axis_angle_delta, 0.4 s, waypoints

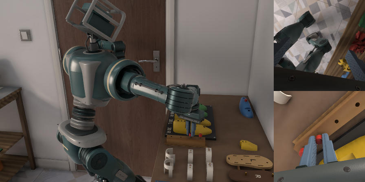R 286 -385 63, 0 -1 -100, -19 98 -1, 13. L 250 120 202, 0 -1 -100, 70 -71 1, 110. Base. Camera -588 -1121 716, 57 74 -36, 78 -62 -4

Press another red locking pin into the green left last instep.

right position: 0.4 0.3 8.4; gripper: 0.0
base: 0.0 0.0 0.0
